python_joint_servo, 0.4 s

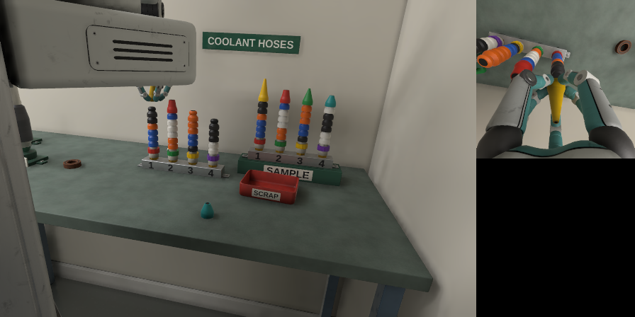R joints -52 35 106 0 39 -31, 384 410 1103, 0 0 -100, 13 99 0, 26, tips 0 -19 146, 19 -6 146, 13 18 146, -13 18 146, -20 -6 146. Torso joints 911. Base. Camera -85 -428 1231, 68 65 -33, 70 -71 6
arm.servo_j([-0.901, 0.611, 1.850, 0.001, 0.675, -0.537])
arm.gripper.move(0.026)
arm.move_thumb(0.000, -0.019, 0.146)
arm.move_index(0.019, -0.006, 0.146)
arm.move_middle(0.013, 0.018, 0.146)
arm.move_ring(-0.013, 0.018, 0.146)
arm.move_little(-0.020, -0.006, 0.146)
torso.move(0.911)
base.move(0.000, 0.000, 0.000)

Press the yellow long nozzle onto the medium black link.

arm.servo_j([-0.911, 0.615, 1.872, 0.001, 0.649, -0.539])
arm.gripper.move(0.011)
arm.move_thumb(0.000, 0.003, 0.132)
arm.move_index(-0.012, 0.003, 0.124)
arm.move_middle(-0.005, -0.007, 0.126)
arm.move_ring(0.006, -0.009, 0.125)
arm.move_little(0.011, 0.004, 0.124)
